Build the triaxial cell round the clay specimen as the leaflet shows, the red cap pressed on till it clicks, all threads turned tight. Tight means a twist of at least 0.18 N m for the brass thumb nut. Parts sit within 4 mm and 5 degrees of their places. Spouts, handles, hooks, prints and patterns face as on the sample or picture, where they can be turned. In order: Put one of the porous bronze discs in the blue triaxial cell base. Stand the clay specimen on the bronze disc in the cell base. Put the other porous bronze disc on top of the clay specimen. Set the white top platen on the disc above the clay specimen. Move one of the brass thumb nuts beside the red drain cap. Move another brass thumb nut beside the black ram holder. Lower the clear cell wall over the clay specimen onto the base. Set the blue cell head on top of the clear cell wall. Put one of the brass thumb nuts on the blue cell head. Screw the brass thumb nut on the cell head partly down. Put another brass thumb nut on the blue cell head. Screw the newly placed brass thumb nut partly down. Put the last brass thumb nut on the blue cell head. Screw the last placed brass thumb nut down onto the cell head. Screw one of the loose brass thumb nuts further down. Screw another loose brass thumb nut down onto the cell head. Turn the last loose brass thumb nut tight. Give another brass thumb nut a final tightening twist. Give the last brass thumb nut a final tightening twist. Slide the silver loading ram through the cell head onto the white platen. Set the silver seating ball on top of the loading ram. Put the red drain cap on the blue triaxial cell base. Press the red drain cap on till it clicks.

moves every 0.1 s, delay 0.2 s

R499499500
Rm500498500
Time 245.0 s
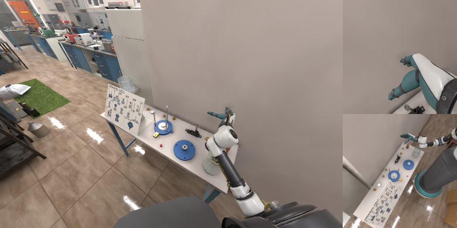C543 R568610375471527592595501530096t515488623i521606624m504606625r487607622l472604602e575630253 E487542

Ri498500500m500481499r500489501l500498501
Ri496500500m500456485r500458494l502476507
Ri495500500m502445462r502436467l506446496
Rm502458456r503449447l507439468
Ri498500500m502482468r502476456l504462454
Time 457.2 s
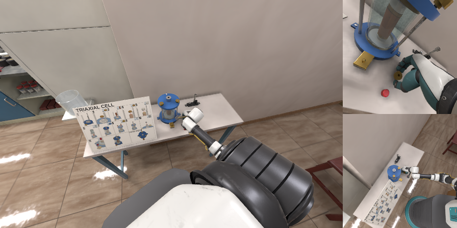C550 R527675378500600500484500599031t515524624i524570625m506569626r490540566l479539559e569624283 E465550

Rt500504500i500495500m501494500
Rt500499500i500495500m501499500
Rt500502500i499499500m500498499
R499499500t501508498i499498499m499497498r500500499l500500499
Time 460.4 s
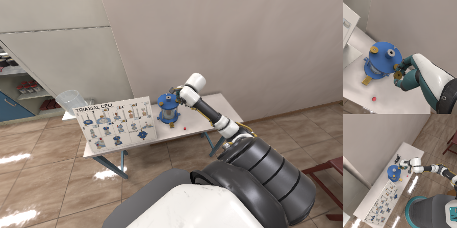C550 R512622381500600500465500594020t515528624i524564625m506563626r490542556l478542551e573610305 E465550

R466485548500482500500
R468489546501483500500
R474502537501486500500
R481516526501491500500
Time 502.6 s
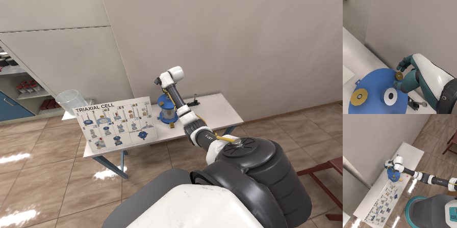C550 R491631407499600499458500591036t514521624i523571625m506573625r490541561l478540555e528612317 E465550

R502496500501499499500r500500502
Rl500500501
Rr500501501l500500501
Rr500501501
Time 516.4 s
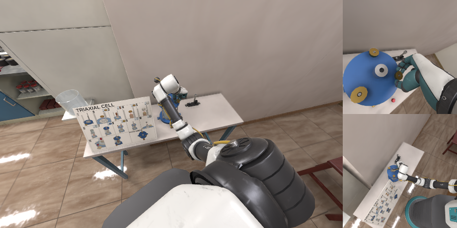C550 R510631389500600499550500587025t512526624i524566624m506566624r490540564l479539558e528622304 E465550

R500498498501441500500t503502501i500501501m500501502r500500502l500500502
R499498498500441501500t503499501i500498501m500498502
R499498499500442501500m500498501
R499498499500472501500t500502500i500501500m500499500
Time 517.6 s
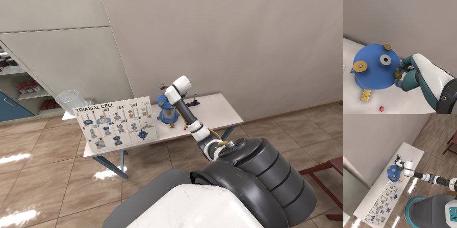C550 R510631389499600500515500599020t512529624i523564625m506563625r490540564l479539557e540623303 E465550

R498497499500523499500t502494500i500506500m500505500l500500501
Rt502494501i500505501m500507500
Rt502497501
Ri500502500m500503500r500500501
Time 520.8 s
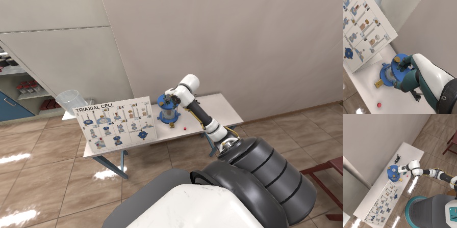C550 R499624371501600500431500573035t515522625i524571625m506572625r490540566l479539559e562617304 E465550

R489499507500478500500
R489499507500479500500
R489499507500479501500
R489499507500479501500
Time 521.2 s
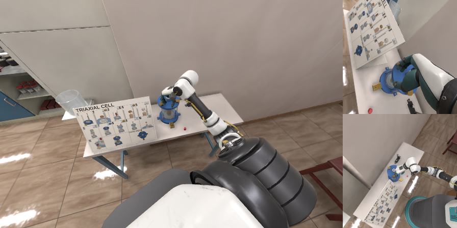C550 R495624373501600500413500550035t515522625i524571625m506572625r490540566l479539559e561614309 E465550

R490498506500479500500
R490498506500478500500
R489498506500478500500
R489499507500478500500
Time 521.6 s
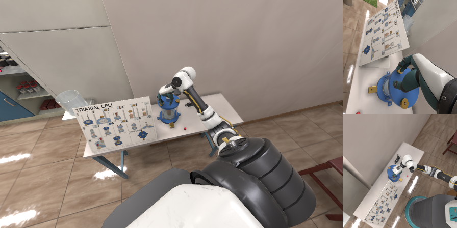C550 R491624376500600500403500524035t515522625i524571625m506572625r490540566l479539559e554612314 E465550

R489500507500479500500
R490501507500480500500
R491503505501481500500
R492506504501484500500t500503500i500499500m500498500
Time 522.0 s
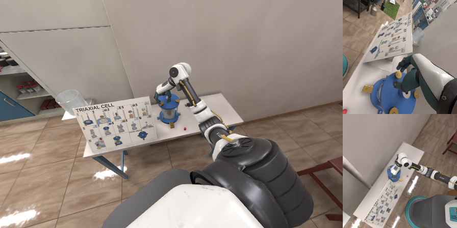C550 R487624379500600499400500495035t515522625i524571625m506572625r490540566l479539559e544609320 E465550

R494511502501488500500t500506500i500496500m500495500
R497514501500493500500t500506500
R499512500i500496500m500495500
R499506499500499500500i500501500m500499500
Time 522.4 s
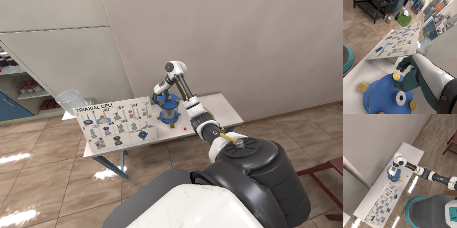C550 R484627381500600500404500474031t515525625i524570625m506570625r490540566l479539559e535607323 E465550

Rt501511497i499497499m500496498r500500499l500500499
Rt502521493i499492498m499492497r500500497l500500497
Rt503527490i499488497m499490496l501500497
R498498498500507500500m499490496r500500497
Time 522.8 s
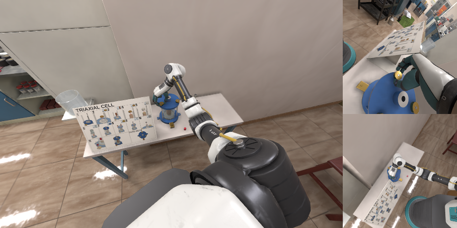C550 R484631382500600500404500471025t515527625i523568625m506566625r490540566l479539559e534607322 E465550

R498498498500527500500t502524491i499491497m500491496r500500497l501501498
R498498498500548500500t502522492i499492498m500492497l500500498
R498498498501560500500t502521493i499493498m500494498r500500497l500500498
R498498498501563501500t501518494i499494498r500500497l500500498
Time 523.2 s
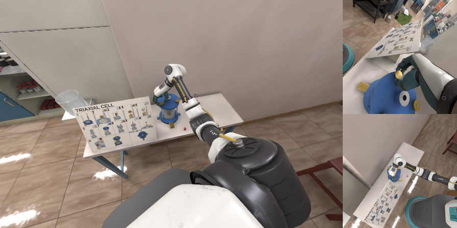C550 R484631382501600499402500482020t515530624i524565624m506564624r490540562l479539556e536609321 E465550

R497498499501561501500t501516495i499495499m500495498l500501498
R497498499500559501500t501515496i499496499m500496498r500501497l500501498
R498498500500557500500t501514496
R498498500500558500500t501512497i499497499m500497499
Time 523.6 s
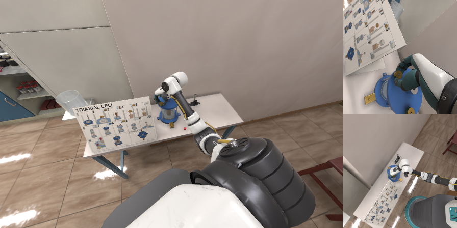C550 R484631382500600500418500557020t515529624i524565624m506565624r490540559l479540553e538620309 E465550

R498498500501559499500t501505499i500499500m500498500r500500501
R498498500501559499500t500499500i500501500m500501500r500499501l500500501
R499498500501526499500t501498500i500503500m500503500
R500498500501483500500t501497500i500504500m500504500
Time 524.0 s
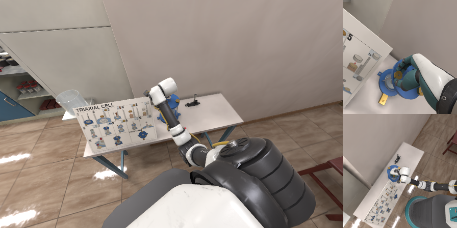C550 R484631382499600499479501598022t514528624i523565625m506565624r491541557l479540552e519625298 E465550

R502498500501451500500i500502500
R502497499501442500500m500501500
R501498498500442500500m500499500
R499498498500442500500
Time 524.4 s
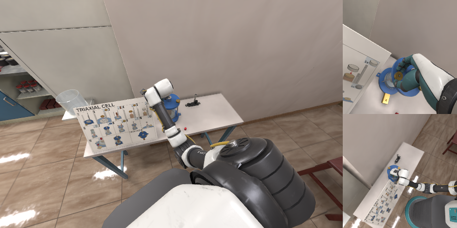C550 R485631382500600500477500597029t516525624i523568625m506569624r491540558l478540553e520625298 E465550

R498497498500441501500t500499500m500500501r500500503l501499502
R498497499500439501500i500501501m500501501r500500504l500499504
R499497499499438501500t500504500i500497501m500496501r499501507l500499506
R500497499499438501500t500505500m500496500
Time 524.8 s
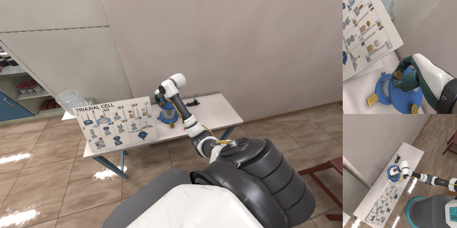C550 R484631382501600500416501554029t515525624i523568625m506568625r491540559l479540553e538619309 E465550

R499496499500458502500t500504499i500499499m500498499
R499497499500500501500t501513497i499494498m500494498r500500499l501500499
R500498498500540500500t501521493i499490497m500491496r500500497l501500497
R500497497500560500500t502528490i499487496m500488495
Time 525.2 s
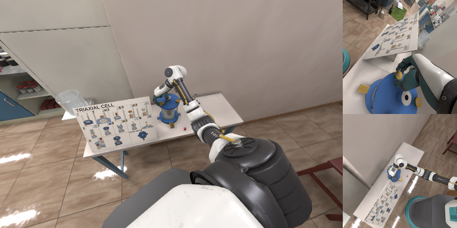C550 R484631382500600500402500482024t516527624i523566626m506565625r490541565l478539559e536609321 E465550

R499497497501563501500r500500497l501500497
R498497498501561500500t505522492m499491496r500500497
R498497498501559500500t506519494i498490497m499492497l501501498
R498496498501558500500t506515496i498493498m499494498r500501497l500500498
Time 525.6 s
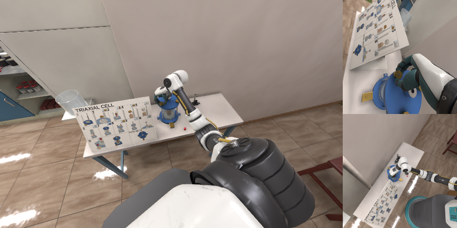C550 R484631382500600499409501543018t513530623i524564625m507563624r490540562l479539556e540617311 E465550

R498496498501558500500t504511497i499495499m500497499r500500498
R498497499500560500500t501504499i500498500m500499500r500500501l500499500
R497497499500555500500t499500500i501501500m500501500l500500501
R498497499501518499500t499498500i501503500m500503500
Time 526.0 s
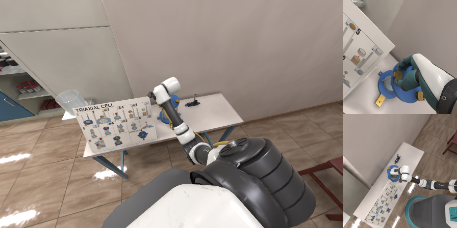C550 R484631382500600500464500593019t514529624i524565625m506563624r490541559l479539554e523625299 E465550

R498497499501475499500t501497500i500504500m500504500
R501497500501448500500
R501497499500442501500i500500499
R501498499500442501500i500499500
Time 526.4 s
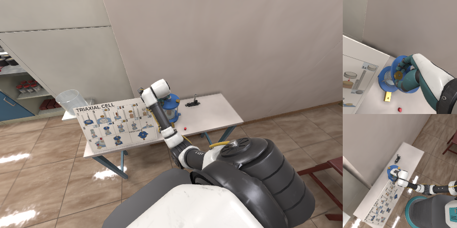C550 R485631382500600500491501600025t512527624i525567625m506566624r490540561l479539555e516624297 E465550

R499498498500442500500t499499499i500499500
R499497498500442501500
R499497499500440501500t502500501i499501501m501500501r500500504l500500504
R500497499500438501500t502503501i499497501m501497501r500500505l500500505
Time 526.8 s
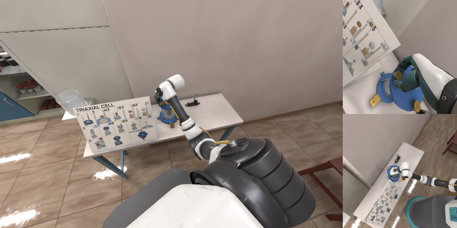C550 R484631382501600500425501566028t513525624i524568625m506567625r490540561l479539555e535621307 E465550

R499498499500437501500
R499497499500466501500t501501500i500498500m500499500
R499497499500510501500t501509498i500495498m499495498r500500499l501500499
R501498498500547500500t501515496i499493498m499493497r500500497l501500497
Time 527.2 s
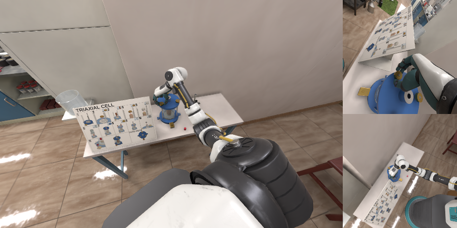C550 R484631382501600500400501492024t515526624i523566626m507565626r490540565l478539559e537610319 E465550

R501498497500561500500t501517496i499493498m500493497
R499497497500562500500t502516496i499492498r500500497l501500497
R498497498501560500500t503513497r500500497
R497497498501559500500t503509497i499494498m500496498l500500498
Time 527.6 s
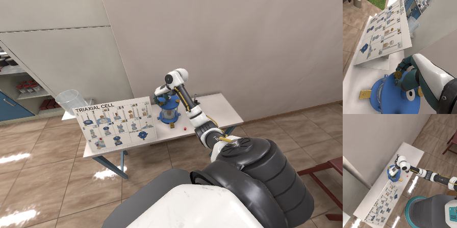C550 R484631382500600499404501527020t514529624i523565625m506563624r490540563l479539557e541615313 E465550

R498497498501559500500t504507498i499496499m500497499r500500497l500500498
R498497498500558500500t502505499i500498500m500499500r500500499
R498497498500560499500t500502500i500499500m500499500r500500501l500500501
R498497498501548499500t500499500i500501500m500501500
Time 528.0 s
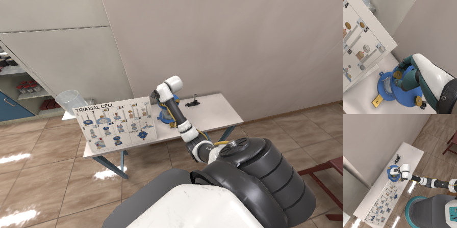C550 R484631382500600500451500587020t514528624i523564625m506563624r490540560l479539554e528624301 E465550

R498497499501509499500t500497500i500504500m500504500
R499498500501468500500t501496500i500505500m500504500
R500498500500445500500l501500500
R501498499500441500500
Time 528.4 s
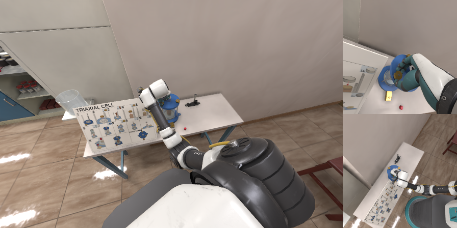C550 R485631382500600500503500600024t513526624i524566625m506565625r490540561l479539555e513624296 E465550

R500497498500442500500t501499500m500502500r500500502l500500502
R499498498500443500500
R499498498500441501500r500501503l500500503
R499498499500439501500t501504500i500496500m500497500r500500503l500500503
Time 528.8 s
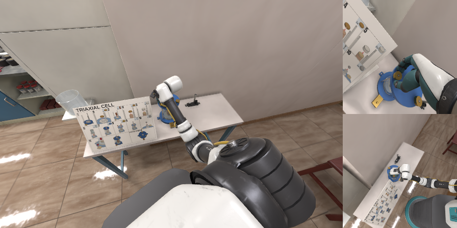C550 R484631382500600500436501577030t513524624i524570626m506568625r490540562l479539556e532623304 E465550

R500497499500437501500t501505500i500495500m500496500
R499497499500438501500i500495500m500496500
R499497499500455501500t501505499i500497499m500498499
R498497499500477501500t501515496i499493498m500495498r500501498l501500498
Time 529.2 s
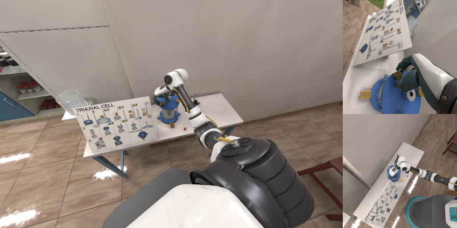C550 R484631382501600500400501509026t515526624i524567626m506567625r490540565l478539559e539613317 E465550

Rt501523492i498490496m499492496r500500497
R499497498500499500500t501523492m499492497l501500497
Rt501523492i499489496m499491497r500500497
Rt502522493i499488497r500500497l500500498
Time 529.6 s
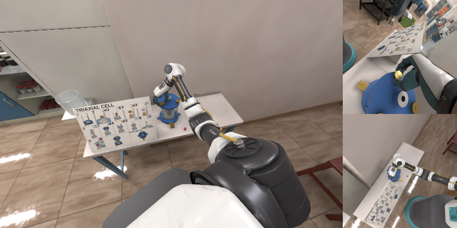C550 R484631382500600500405500469021t516528624i523564625m506564624r490541564l479539558e534607322 E465550

R498497498500509500500t502521493i499489497m500492497l500500498
R499497498500530500500t502519494i499491498m500494498r499500497l500500498
R499498498500550500500t502516495i499493498m500496498l500501498
R499498498500561500500t501512497i499495499m500498499r500501497l500501498
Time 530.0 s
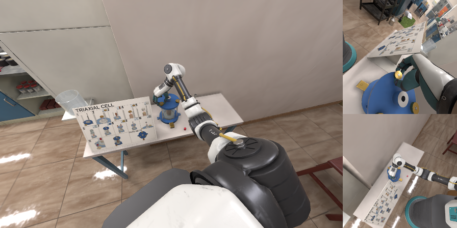C550 R484631382500600500404500471019t515529624i524563625m505562624r491540561l479539555e534607322 E465550

R499498498500562500500t501509498i499496499m501499500l500501498
R498497499500561500500t501508498i499497499r500501498l500501498
R498498499501560500500t502507499r499501499l500501498
R498498499501559500500r499501499
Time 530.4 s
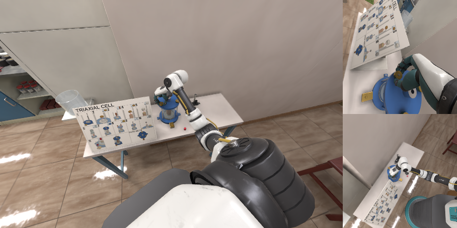C550 R484631382500600499408500540021t515528624i524564625m506564624r490541558l478541553e540617311 E465550

R499498499500558499500t502506499m500499500
R499498499500560499500t501503499i500499500l500500501
R499498499500557499500t500499500i500501500m500501500r501499500
R499498499501522499500t500497500i500503500m500503500
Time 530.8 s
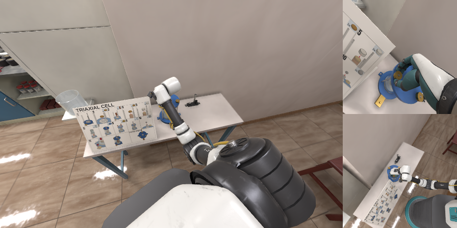C550 R484631382499600500462500593022t515527625i523564625m507564625r490542556l478542551e524625300 E465550

R499498499500478499500t500496500i500505500m500505500
R501498499500449499500i500504500
R502498499500442500500r500499502l500500501
R501498498500442500500i500501500r500499504l500500503
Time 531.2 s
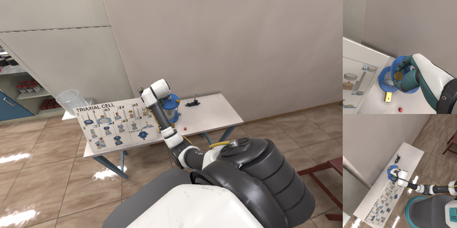C550 R485631382500600500493500600028t514524625i523567625m507567625r491541557l478541552e516624297 E465550

R499498498500443500500t501501500i500501500m500501500r499500507l501498505
R498498498500442500500l501499503
R498498499500440501500r500500504l500500502
R499498499500438501500t500505500i500496500m500496500r500500503l500499503
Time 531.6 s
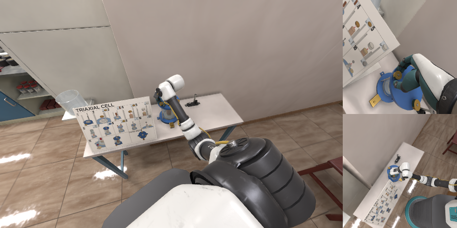C550 R484631382501600500426501568032t514523624i523569625m507570625r491540561l478541555e535621306 E465550

R500498499499436501500t500505500
R500497499499460501500t500505500i500496500m500496500l501499502
R499497499500505501500t500504499i500499500m499500500
R500498498500544500500t501513496i499496498m499496498r500500498l501500498
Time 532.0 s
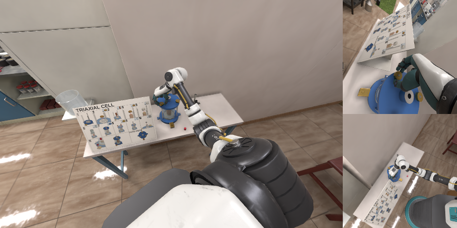C550 R484631382501600500400501494026t515526625i523567625m507567625r490540565l478539559e537611319 E465550

R500498497500560500500t502523492i499491497m499492496r500500497
R499497497500562501500l501500497
R497497498501560501500t503523492i499488497m500492497r500500497
R497497498501559500500t504524491i498488496m500491497r500500497l501500498
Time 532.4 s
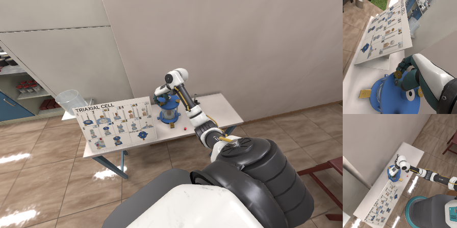C550 R485631382501600499403501525020t514530624i523566625m506564624r490540564l479539558e541615314 E465550

R497497499500559500500t504525491i498487496m500490497l500500498
R497497499500559500500t504518495i499491498m500494498
R498497499500560499500t501505499i500498500m500498499r500500501l500500501
R498497499500552499500t501499500i500502500m500502500
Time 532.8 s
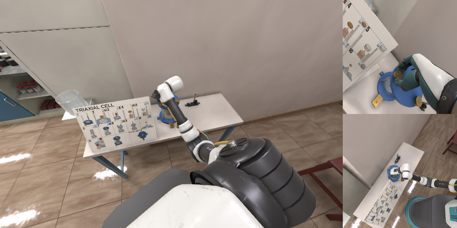C550 R484631382499600500449500586019t513530624i523565625m506563624r490540561l479539555e528624301 E465550

R498497499500513499500t501497500i500504500m500504500
R498497500501471499500
R500498500501446499500i500502500
R501498499500442500500m500500499
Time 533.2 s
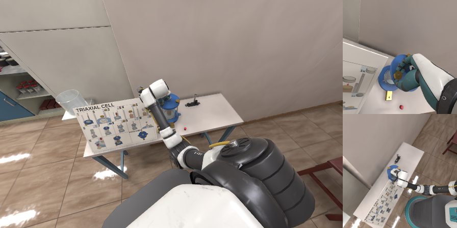C550 R485631382499600500504501600024t511527624i523566625m506566624r490540562l479539556e513624296 E465550

R501498499500442500500m500499500
R499498498500442500500t500501499
R499498498500441501500
R499498499499439501500t501501500m501501501r500500504l500500504
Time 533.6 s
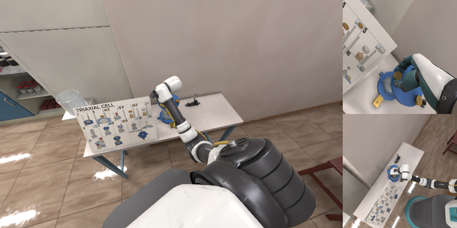C550 R484631382500600500437500578027t514525624i523568625m506567623r490540562l479539556e532623304 E465550

R500497500499438501500t501502501i500497501m501498502
R499497500500438501500
R499497499500469501500t500500501i500499500m500500501
R498498498500514500500t501514496i499495498m499495497r500501499l500500499
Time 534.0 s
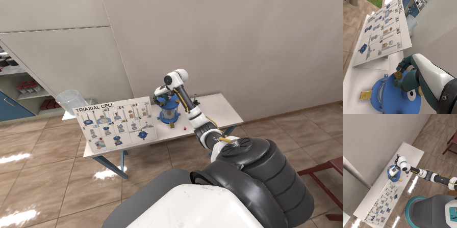C550 R484631382501600500401501511026t515526624i523568625m506567625r490540565l479539559e540613316 E465550

R500499498500549500500t499502500i500501500m500500499r500500499l500499500
R500498497500561501500t499503500i501499500r499500500
R499497498500562501500t501502500m500501501r500500501
R498498498500560500500t502503500
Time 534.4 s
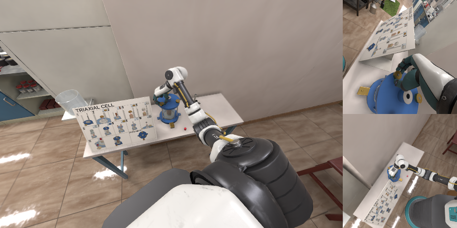C550 R484631382501600500400501509022t514528624i523565625m506564624r490540565l479539559e540613316 E465550

R498498499500559500500i500498500m500498500l500501500
R499498500500559500500t503503500
R499499499500559499500t504497500i499505501m500504500
R499499499500561499500t505496499i499507500m500505500
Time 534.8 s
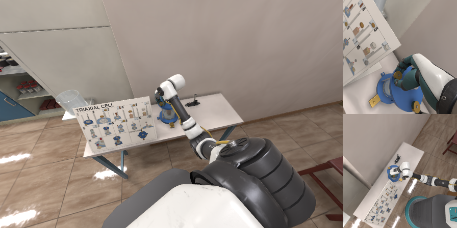C550 R484631382499600500436500577023t513528625i524565625m506566626r490540566l479538560e533623304 E465550

R497498498500546499500
R498498499501505499500i500502500
R500498499501465499500t499499500
R503499499501444499500i500499500
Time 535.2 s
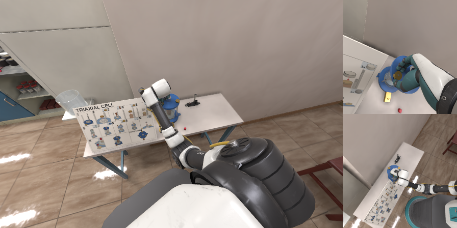C550 R484631382499600500504500600031t517524624i523570626m506569625r490540566l478539560e512624296 E465550

R502498499500441500500
R500498499500442500500
R498498498500442500500t499500500
R498497498500440501500
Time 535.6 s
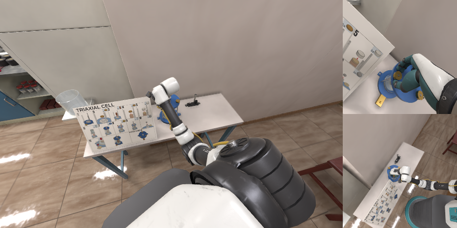C550 R484631382500600500450500587032t516523624i524570626m506570625r490540566l478539560e528624301 E465550

R498497498499438501500t499504500i500495500m500495500
R500497499499437501500
R499497499500439501500t500504500
R499497499500457501500t500501500
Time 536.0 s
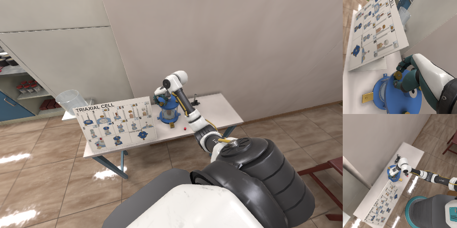C550 R484631382501600500404501527030t515524624i523569626m506569625r490540566l478539560e540615314 E465550

R499497498500479501500t501511497i499493498m500494497r500500498l501500498
Rt501522493i499489496m499490495r500500497l501500497
R500497498t501524492i499488496m499490495
Rr500500497l501500497
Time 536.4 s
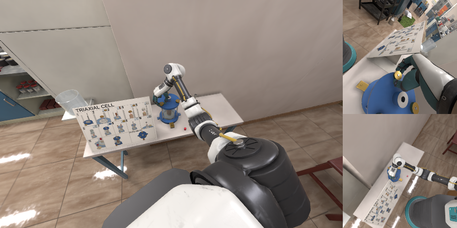C550 R484631382500600500405500469023t516527624i523565625m506564625r490540566l479539559e533607322 E465550

Rt501521493m500490497r500500497
Rt501520494i498491497m500491497l500500498
R499496498t501518495i498492498m500492498r500500497l500500498
Rt500515496i499494498m500494498l500500498
